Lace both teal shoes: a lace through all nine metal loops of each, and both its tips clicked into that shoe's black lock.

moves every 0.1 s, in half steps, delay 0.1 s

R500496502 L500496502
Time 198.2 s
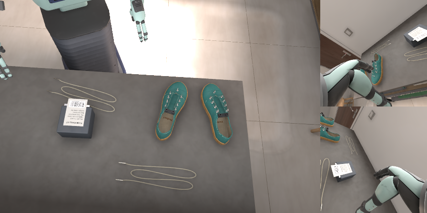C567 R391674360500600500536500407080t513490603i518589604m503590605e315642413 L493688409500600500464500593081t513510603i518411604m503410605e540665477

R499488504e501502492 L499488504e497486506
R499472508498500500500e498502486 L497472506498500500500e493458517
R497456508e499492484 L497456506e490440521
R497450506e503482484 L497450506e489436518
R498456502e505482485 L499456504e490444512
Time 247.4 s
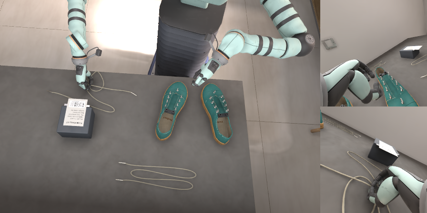C567 R438753382529595489466499406000t515532591i516543592m506537557e431703483 L545710367450586493532526591007t514474591i515447592m506463562e649691398

R478496510502500500500
R489496506
hold
R502498502
hold
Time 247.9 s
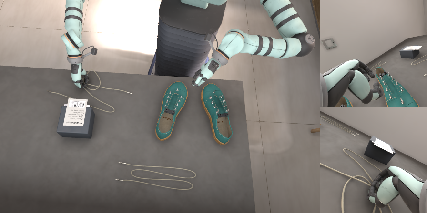C567 R434753383529595490466500406000t515532591i516543592m506537557e430703483 L545710367450586493532526591007t514474591i515447592m506463562e649691398

R502496502
hold
Ri501497498 L502496500
Rt500501499i500500499m500500502 L504490489496498497500
R502494500t500497499i500505499m500500504 L507480473493496495500
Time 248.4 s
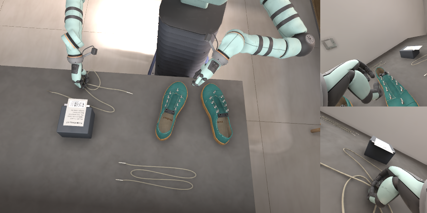C567 R434753383529595490466500406000t515532591i516544592m506536557e430703484 L546710366451587492532527591007t514474591i515447592m506463562e649690398

R502482500t500494499i499509499m500500504 L509472457489492492500
R502468502t500494500i499509500m500500504 L509466447485490491500
R502462502m500500502 L508470455487492492500
R502462502i500502500 L507476469491496494500
R508460501 L505486485
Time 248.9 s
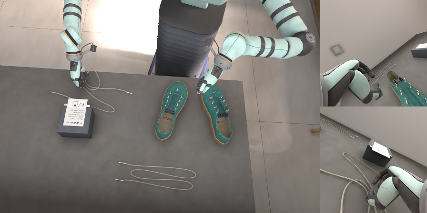C567 R434747383529595490466500406006t515526590i515554592m506536562e429700484 L548703354457588481529533590007t514474591i515447592m506463562e646686396

R514454498 L503494496498498500500
R523436496
R531418495
R539410495
R548412492
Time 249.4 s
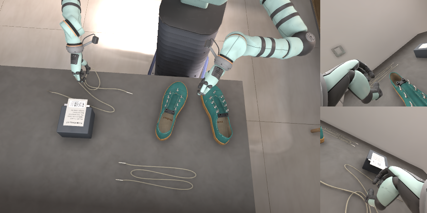C567 R440730382529595490466500406007t515525590i515553592m506536562e428693483 L548703352458588480528534590007t514474591i515447592m506463562e646686396

R563426488
R578444485500498500500
R588466483
R592488481
R590516483
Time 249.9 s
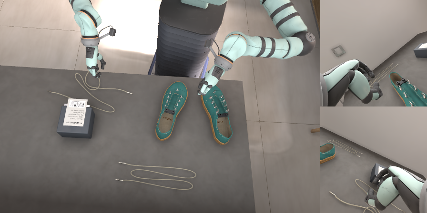C567 R462716377529595490467500406007t515525590i515553592m506536562e430687472 L548703352458588480528534590007t514474591i515447592m506463562e646686396

R582540485
R561564490498498498500
R538582494
R521588497
R514584498
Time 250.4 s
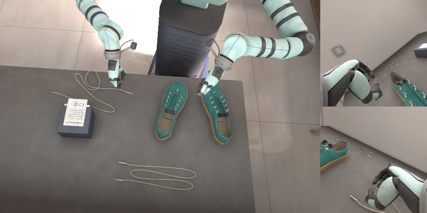C567 R477735374530595490468500405007t515525590i515553592m506536562e435699466 L548703352458588480528534590007t514474591i515447592m506463562e646686396

R510566500
R508542501
R506520503
hold
hold
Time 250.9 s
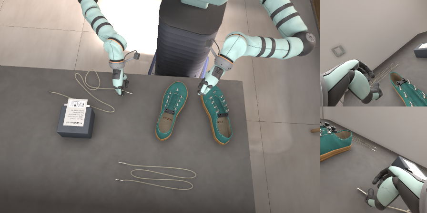C567 R479746374530595490468500405007t515525590i515553592m506536562e438706467 L548703352458588480528534590007t514474591i515447592m506463562e646686396

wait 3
R502500502500498502500
R502506502
R502508500500498500500
R504508501
R506508503500498500500
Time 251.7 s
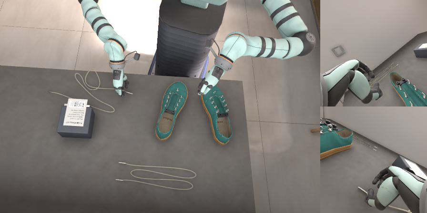C567 R479748374529595490469500405007t515525590i515553592m506536562e438707467 L548703352458588480528534590007t514474591i515447592m506463562e646686396

R504508503500498500500
R502506500500498500500
R502506500500498500500
R504508503500498500500
R504508503500498500500
